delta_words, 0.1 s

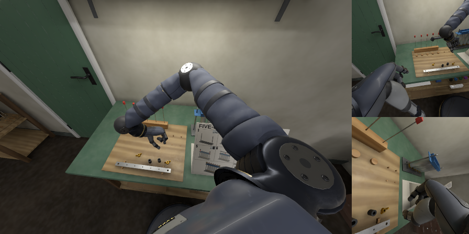R -74 536 309, 33 88 -34, 70 1 71, 13, tips 15 27 125, 15 66 126, 6 43 74, -10 40 66, -21 39 60. L -480 359 13, 49 87 4, 9 0 -100, 72, tips 15 12 123, 16 -105 124, 6 -43 74, -10 -40 66, -22 -39 60. Base. Head -35 47. Camera 692, 0 73 68, 100 0 0

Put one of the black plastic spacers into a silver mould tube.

R left 17 down 46 near 17 tipnear 1 cw 4 tipright 1 open 1t500500500i500500500m500500500r500500500l500500500 L right 1 close 1t500500500i500500500m500500500r500500500l500500500 B500500500
